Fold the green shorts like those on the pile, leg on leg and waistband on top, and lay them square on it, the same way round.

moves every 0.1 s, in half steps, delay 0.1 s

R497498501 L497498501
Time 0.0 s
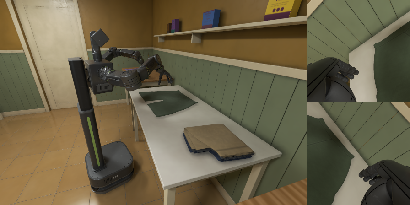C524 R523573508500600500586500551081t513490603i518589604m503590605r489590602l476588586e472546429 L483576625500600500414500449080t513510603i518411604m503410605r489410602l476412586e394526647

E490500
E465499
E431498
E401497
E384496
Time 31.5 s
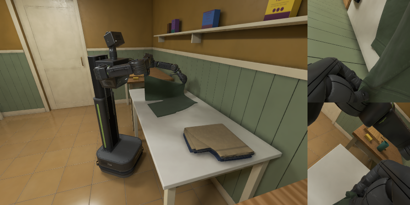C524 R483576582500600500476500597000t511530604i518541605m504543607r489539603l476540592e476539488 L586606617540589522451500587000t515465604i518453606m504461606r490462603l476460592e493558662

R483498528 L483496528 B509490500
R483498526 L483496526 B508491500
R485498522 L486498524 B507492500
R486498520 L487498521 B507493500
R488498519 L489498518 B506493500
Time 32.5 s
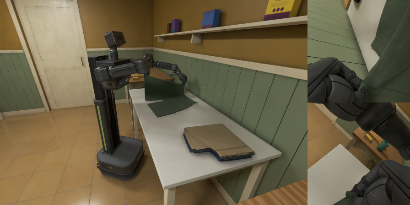C524 R482576582500600500476500597000t511530604i518541605m504543607r489539603l476540592e482537487 L586606617540589522451500587000t515465604i518453606m504461606r490462603l476460592e491558658

hold
hold
hold
hold
hold
hold
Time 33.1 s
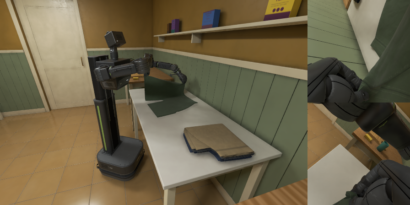C524 R482576582500600500476500597000t511530604i518541605m504543607r489539603l476540592e483537487 L586606617540589522451500587000t515465604i518453606m504461606r490462603l476460592e491558658

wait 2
R500500488 L500498491502500499500
R503500477503500501500 L504498482
R506502469 L506498474
R506502467504500500500 L507498471504500500500
R508504466 L505500472
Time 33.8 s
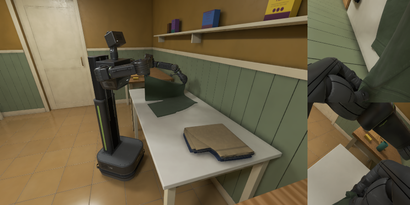C524 R484576578500600502476498597000t511530604i518541605m504543607r489539603l476540592e482539482 L587606614540589523451499587000t515465604i518453606m504461606r490462603l476460592e493558656

R510504465503500501500 L505502472
R510508465503500501500 L506502469502502499500
R509510463504500502500 L507504471503500498500
R508514461 L507504468503500498500
R510518460504500500500 L507506468503500498500
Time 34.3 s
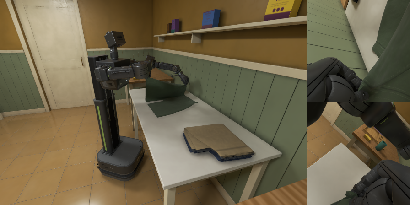C524 R486578571499600504476496597000t511530604i518541605m504543607r489539603l476540592e481542476 L589607608540588525451498587000t515465604i518453606m504461606r490462603l476460592e496558653

R510522457504500500500 L508506466
R511522455505500502500 L508508466503500498500
R515520450504498502500e484526459 L507508464
R517520445503498501500e481524458 L509508463503500498500
R517520440503498501500e478528453 L510508460503500498500
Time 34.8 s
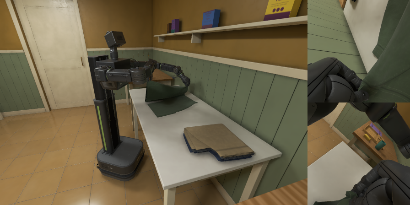C524 R490583561498600508475492597000t511530604i518541605m504543607r489539603l476540592e478549466 L591609600541587527451496587000t515465604i518453606m504461606r490462603l476460592e500559649

R518522435505498502500e475530452 L510508460503500498500
R521526428505496502500 L509510456503500498500
R523532423505496502500 L512514452505500497500
R525538419505496502500 L514516451505500497500
R526544416508498502500 L513520449505502497500
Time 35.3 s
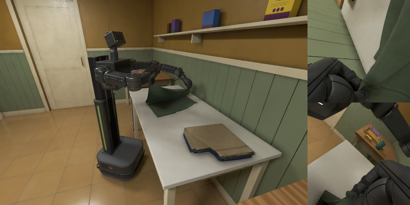C524 R495589546497599512473488596000t511530604i518541605m504543607r489539603l476540592e471556455 L595612591542586530451494587000t515465604i518453606m504461606r490462603l476460592e505561642

R526552416508498502500 L512524452504502495500
R524558417508498502500 L510528453506500494500
R525564422508498502500 L510532457e522510453
R524568424508498502500 L509534458505500497500
R522570430508498502500m501485492e473536485 L509534463505502497500
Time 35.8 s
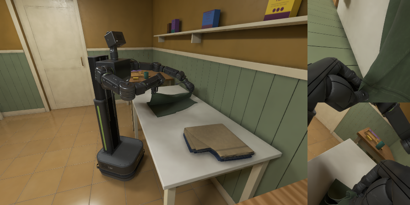C524 R502604526494598520472479594000t511530604i518541605m504543607r489539603l476540592e461569445 L598619580545583533451492587000t515465604i518453606m504461605r490462603l476460592e511564630

R519572436508498502500e479534491 L506534467
R516570443505496502500e484526495 L507532471503500498500
R514566448505496502500e493516499 L507530475
R512560456505498502500e497512502 L504528479503500498500
R510552465 L502524483
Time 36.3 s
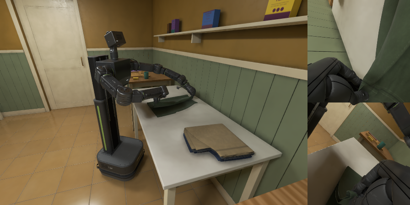C524 R506618514492596525470474592000t511530604i518541605m503542607r489539603l476540592e457574444 L600626574545582535451490587000t515465604i518453606m504461605r490462603l476460592e513567623

R506544474503498501500 L501518486503500498500
R504538479503498501500 L500516488
R503530485503498501500 L501514493
R502526487503498501500e507504508 L499512494502500499500
R501520493e508498507 L498508497
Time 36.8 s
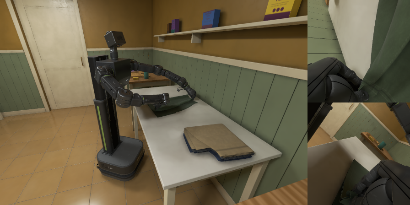C524 R508628509490595528469470590000t511530604i518541605m503542607r489539603l476540592e457578445 L601631571546581537451489587000t515465604i518453606m504461605r490462603l476460592e514570619

R501516493e507496505 L498506497502500499500
R498510497502500499500e504498502 L496504498502500499500
hold
L497498499
hold
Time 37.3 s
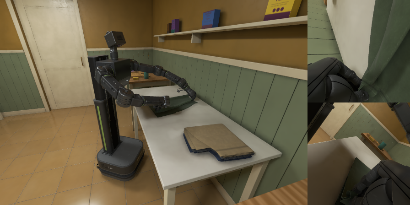C524 R508631508490595529469469590000t511530604i518541605m503542607r489539603l476540592e458578445 L601633570547580538451488586000t515465604i518453606m504461605r490462603l476460592e514571617

hold
hold
R499502498503500501500 L497500499504500502500
R500504496506500503500 L498502497507500505500
R499508494509502504500 L500504496513500507500
R500510491511502503500 L501504493513500507500
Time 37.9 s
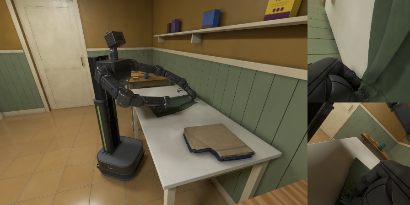C524 R508631508490595531469467589000t511530604i518542605m503542607r489539603l476540592e458578446 L601633570545580539451485586000t515465604i518453606m504461605r490462603l476460592e514571616

R500510491511502503500 L501504493516500507500
R500510491512502505500 L501504493517500509500
R499512494512504505500 L501506493517500509500
R499510494511504503500 L501506493516500507500
R499510494511502503500 L501504493513500507500
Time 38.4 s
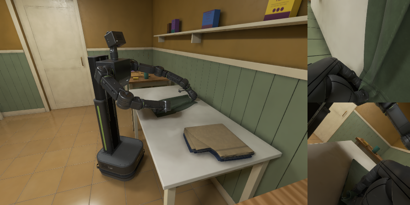C524 R509634506487591539472458587000t511530604i518542605m503542607r489539603l476540592e457582447 L602634569540578548453472584000t515465604i518453606m504461605r490462603l476460592e516570607

R499506494508502502500 L500502496512500505500
R500504496505500502500
L496498500504500502500
R497500499 L496498500
hold
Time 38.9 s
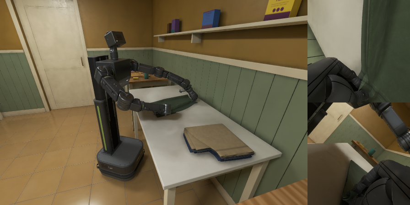C524 R509636505486588545474453584000t511530604i518541605m503542607r489539603l476540592e457584448 L603635568537575554454464581000t515465604i518453606m504461605r490462603l476460592e516571600

hold
Rt506536481m502486492 Lt502468481i497522489
Rt504524489i498490495m501495495r499507501l498506502 Lt500480490i498512495m500501498r499493501l498494502
Rt502499499i500512502m500514499r498519501l497519502 L496496500t498506500i499492500m499488501r498481502l497480502
R498496501t502481500i500527501m501525499r498529501l499526501 L496494500499500498500t497525501i499481500m499474501r499474500l499474501
Rt502476500i501525499r501523499l502523498 Lt497530501i500478499m500470501r500477499l502477498
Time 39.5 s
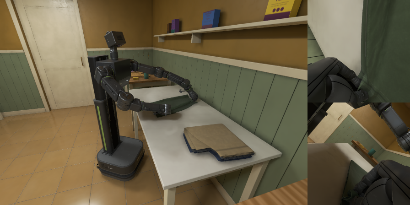C524 R509636505486588545474453584001t511532604i516545606m503546606r488547603l474548594e457584448 L603635568537575554454464581000t515464603i518451606m504458605r488454604l474452594e516571600

R498496501t501480500m501514499r502512498l503513498 Lt498522500m500481499r502487498l503487498
R497496499499500498500t500492500m500506499r502505498l502506498 L497496502t500508500i500493499r501493499l502494498
R497496499497500499500i500501500 L498494501497500499500i500499499m500499499
R497496499 L497494499
hold
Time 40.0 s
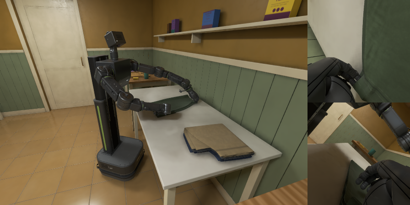C524 R509635505486589544473454585048t513509604i517570605m503569605r489570602l477571592e456584447 L603635568538576554454465582049t512492605i518430605m503430605r489431602l477429592e516571601

R499496498497502499500 L497496499499500498500
R500494496 L496494498498500497500
R502494492496502498500 L497494495496500498500
R503494489496500498500 L498494492495500496500
R503494485495500498500 L500494488495500496500
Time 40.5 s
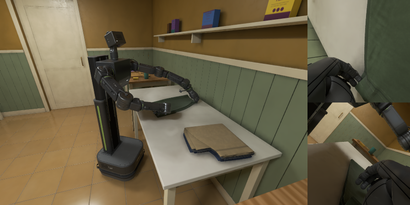C524 R509634504487590543474455586048t513509604i517569605m503570605r489570602l477571591e456583447 L603634567539576552454467582048t513491605i518430605m503430605r489430602l477428591e516570602

R504494482495502498500 L501494486494500494500
R505494481495502498500 L500494484494502494500
R504494479495502498500 L500492484494502494500
R505496476495502498500 L501492481493500495500
R506496474495502498500 L503492477492500493500
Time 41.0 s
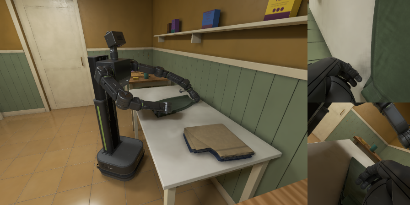C524 R511633500489591539474459588048t513509604i517569605m503570605r489570602l477571591e456581446 L604633564542576549453472584048t513491605i518430605m503430605r489430602l477428591e516571601

R509496472495502498500e507486501 L503494473491500492500
R508494470495502498500e508478498 L505494472491502492500
R509494472495504498500e508478498 L505492472489500493500
R508494473494504497500e505482497 L502490476489500493500
R505490476492504498500 L501486477489500493500
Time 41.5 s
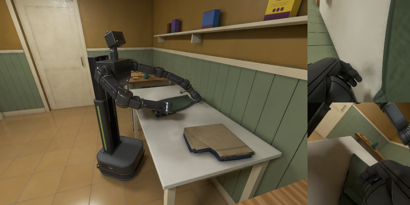C524 R513633493490593536476463590048t513509604i517569605m503570605r489570602l477571591e457578445 L606632558546577543452481586048t513491605i518430605m503430605r489430602l477428591e516571599

R505486481489506497500 L497482479487498493500
R506478483486510496500 L494474481486496496500
R507472487485512497500 L492468482487494498500
R506464490485512497500 L488462484487492498500
R507462492482514496500 L485458486488490500500
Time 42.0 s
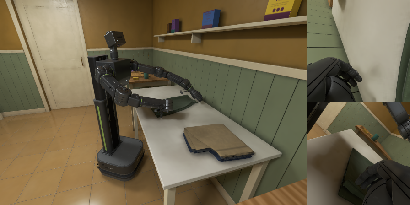C524 R515629488494596528481472594048t513509604i517569605m503570605r489570602l477571591e455573442 L606628552548579537449491586048t513491605i518430605m503430605r489430602l477428591e516570600

R506460499482516496500 L482456489489490501500
R506460503483518498500 L480458493490490503500
R508458507486522499500 L478458494490490503500e503476517
R509456508486524499500 L476458495489488504500
R510454510484528500500e494458490 L473456497490488506500
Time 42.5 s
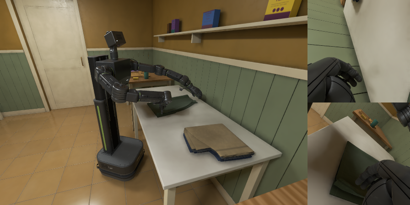C524 R517621487499599515493485599048t513509604i517569605m503570605r489570602l477571591e453566438 L603619550545583534443498582048t513491605i518430605m503430605r489430602l477428591e517566604

R511454512484528500500 L471458498492488507500
R509468508490520499500 L479470500494492506500
R503484505
hold
R498498501500500500500
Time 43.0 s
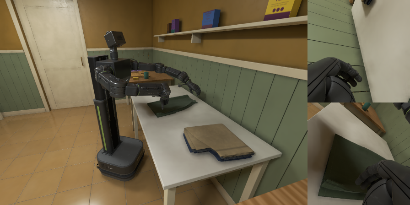C524 R520613489501600506510494599048t513509604i517569605m503570605r489570602l477571591e452559436 L598611549539586531437500578048t513491605i518430605m503430605r489430602l477428591e517562609

R498498501
hold
hold
hold
L498500504
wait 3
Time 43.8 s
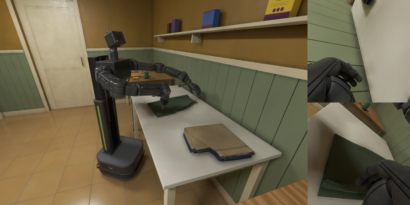C524 R520613489501600506510494599048t513509604i517569605m503570605r489570602l477571591e452559436 L598612549539587532437500578048t513491605i518430605m503430605r489430602l477428591e517562609

R493508511496494500500
R488518519493490499500
R483524523490486499500
R483524523490484499500
R483524523488484500500
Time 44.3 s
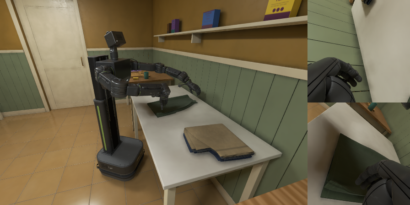C524 R518616491501600501504499600048t513509604i517569605m503570605r489570602l477571591e453559437 L598612549539587532437500578048t513491605i518430605m503430605r489430602l477428591e517562609

R483526523488484500500
R482526521490484499500
R482526524490484499500
R482526524490484499500
R483524523490484499500e521500518
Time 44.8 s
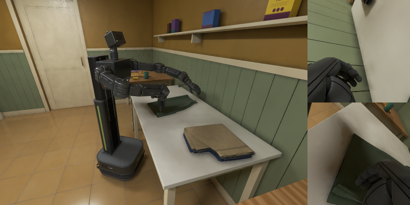C524 R515622496502600493491507599048t513509604i517569605m503570605r489570602l477571591e456561439 L598612549539587532437500578048t513491605i518430605m503430605r489430602l477428591e517562609

R483524523490484499500
R482524521490486499500
R482526521488486500500
R482526521491486500500
R487528514493490499500
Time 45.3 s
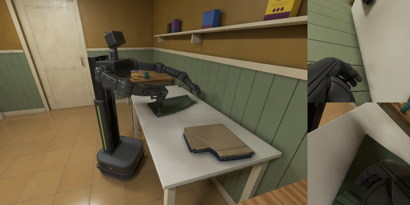C524 R511628501504599485479515597048t513509604i517569605m503570605r489570602l477571591e460561443 L598612549539587532437500578048t513491605i518430605m503430605r489430602l477428591e517562609

R494530506497494499500
R498528497
R500522491
R503514485
R506506478
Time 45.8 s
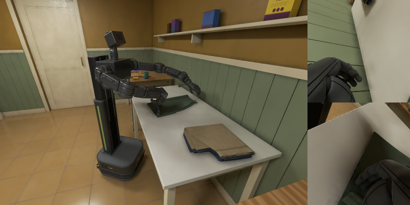C524 R510634501504599483476517595048t513509604i517569605m503570605r489570602l477571591e461564444 L598612549539587531437500578048t513491605i518430605m503430605r489430602l477428591e517562609

R507502475
R508500473
R508500473
R507500475
R506502478
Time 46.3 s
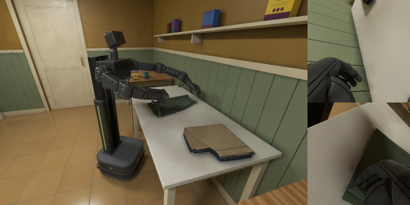C524 R513635495504599484476517596048t513509604i517569605m503570605r489570602l477571591e460565443 L598612549539587531437500578048t513491605i518430605m503430605r489430602l477428591e517562609

R505502481e503496501
R505504484
R503506489
R502506495
R499506498
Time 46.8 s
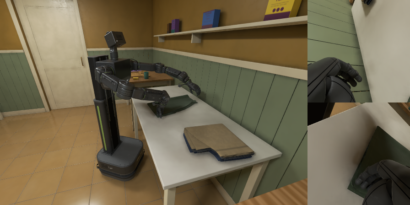C524 R514636492504599484476517596048t513509604i517569605m503570605r489570602l477571591e460565443 L598612549539587531437500578048t513491605i518430605m503430605r489430602l477428591e517563609

hold
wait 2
R498502497
R500502496
R501502493i501500500
R501502493
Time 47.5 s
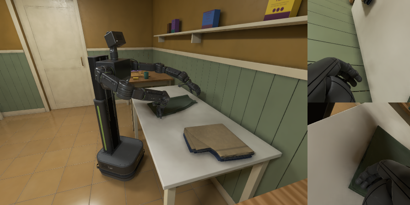C524 R514637491504599484476517596048t513509604i517570605m503570605r489570602l477571591e460565443 L598612549539587531437500578048t513491605i518430605m503430605r489430602l477428591e517563609

R501502490
Ri500498500
R499502494i500497500
Ri500496500
hold
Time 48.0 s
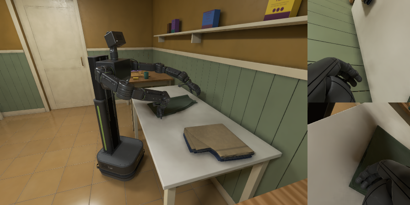C524 R515637490504599484476517596049t513509604i518572605m503570605r489570602l477571591e460565443 L598612549539587531437500578048t513491605i518430605m503430605r489430602l477428591e517563609

Ri499496500
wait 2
Ri500496500
hold
R499500498 L497496499
R499492498e502492503 L497488499e501490493
R497478499i500498500e502478503 L497476499e501476493
R497462499i500499500e504462502 L497460502e501460493
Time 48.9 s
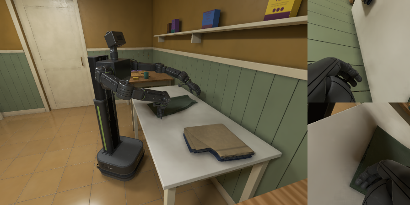C524 R515637489504599484476517596047t513509604i517568605m503570605r489570602l477571591e459565443 L598611549539587531437500578048t513491605i518430605m503430605r489430602l477428591e517562609

R497448502i500502500e504452502 L497446502e502450495
R497436502i500503500e503446501 L497434502e502444495
R498436501e503444501 L496436500e502446495
R498442501e503448501 L497442499e501450493
R498452501e504454502 L497452499e501456493
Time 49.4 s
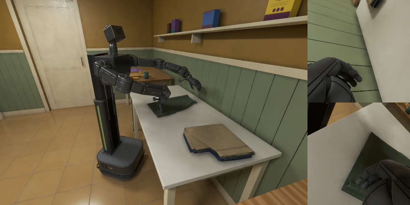C524 R515625490504599483476517595048t513509604i517569605m503570605r489570602l477571591e459554443 L598599549539586532437500578048t513491605i518430605m503430605r489430602l477428591e517551609

R498454501e502458503 L498454501e501456493
R497450499e502454503 L497450502e501454493
R497446499e502452503 L497446502e501450493
R498446501e504450502 L496446500e501448493
R498452501e505454504 L496452500e501452493
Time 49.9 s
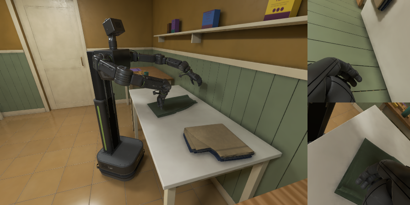C524 R515614489504599483476517595048t513509604i517569605m503570605r489570602l477571591e459543443 L598588549539587532437500578048t513491605i518430605m503430605r489430602l477428591e517540609

R498454501e505454504 L497454499e501454493
R498460501e505458504 L498460501e500458491
R498470501e503466505 L498470501e500468491
hold
hold
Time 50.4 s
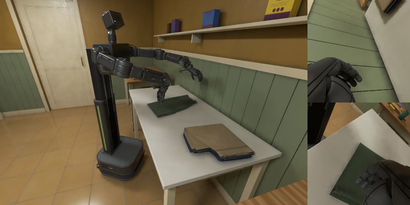C524 R515604489504599483476517596048t513509604i517569605m503570605r489570602l477571591e460532443 L598578549539587531437500578048t513491605i518430605m503430605r489430602l477428591e517529609

hold
hold
hold
R491498500500498500500t500499500i500501500m500501500r500501500l500502500 L484500500498498501500t500501499i500498500m500498500r500498500l500498500
R488500502501494502500t500493500i500507500m500507500r500506500l501504500 L471506498498498504500t500507499i500493500m500493500r500493500l500494499
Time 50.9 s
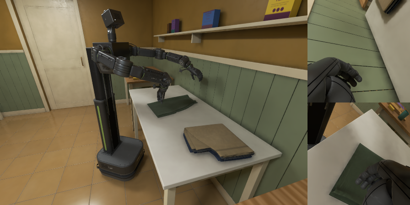C524 R515604489504599484476517595048t513509604i517569605m503570605r489570602l477571591e460531443 L598578549539587531437500578048t513491605i518430605m503430605r489430602l477428591e517529609

R485500502501492502500t500488500i500512500m500512500r500511500l501508499 L460512495496496505500t500512500i500488501m500488500r500488500l500490498
R483502503503490501500t500487500i500511500m500513500r500511500l500508497 L457516492494496506500t500513500i500489500m500488500r500489500l500490497
R482502501503490501500i500508500r500508500l500507497 L451518491492496507500i500493500r500492500
R480502502504488502500r500505500l499505498 L446520489493496508500
R479502503504488502500l500503499 L441522490492496509500
